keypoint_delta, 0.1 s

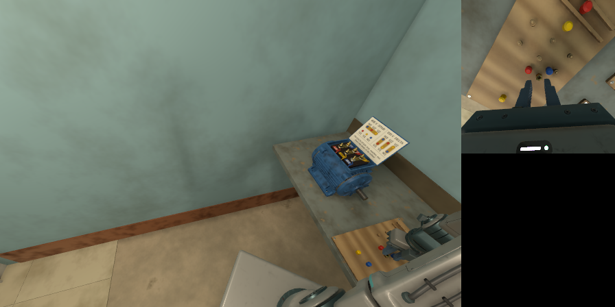R 574 712 179, 0 100 0, 84 0 -55, 23. Base. Camera 750, 0 73 69, 100 0 0

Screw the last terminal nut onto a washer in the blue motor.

R501509499500500500500500500
